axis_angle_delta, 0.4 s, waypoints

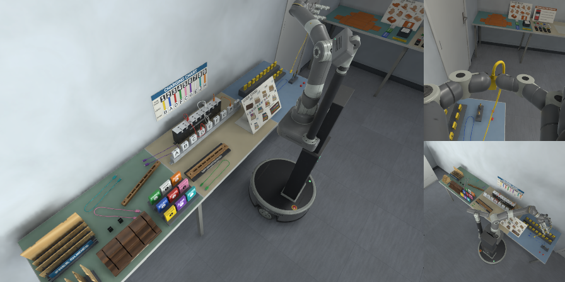R 358 -499 741, -1 -95 -32, -100 -1 5, 5, tips 0 -17 158, 30 108 171, 0 12 161, -30 106 172. Base. Camera -186 1324 1442, 40 -51 -76, -79 -61 0

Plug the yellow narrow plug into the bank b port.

position: 0.0 0.0 0.0; gripper: 0.0; thumb: 0.0 0.5 -0.3; index: 0.0 0.0 0.0; middle: 0.0 -0.7 -0.4; ring: 0.0 0.2 -0.1
base: 0.0 0.0 0.0
